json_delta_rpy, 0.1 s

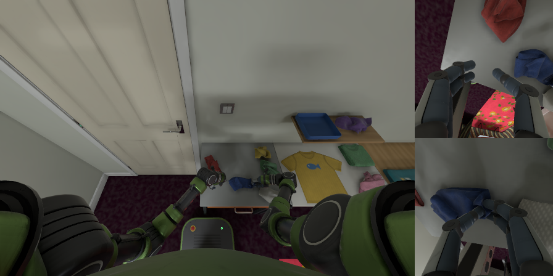R 394 -325 828, 9 36 -93, -22 -90 -37, 0, tips 0 -5 145, 12 7 146, -12 7 147. L 366 -63 907, 0 0 -100, 35 -94 0, 30, tips 0 24 145, 12 -23 146, -12 -24 147. Base. Head 0 55. Camera 105 -2 1798, 57 0 -82, 0 -100 0

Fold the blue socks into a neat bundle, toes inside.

{"right": {"position": {"x": 0.1, "y": 0.4, "z": 1.5}, "rotation": {"roll": -0.5, "pitch": 0.0, "yaw": 0.0}}, "left": {"position": {"x": 0.0, "y": 2.0, "z": 0.2}}}
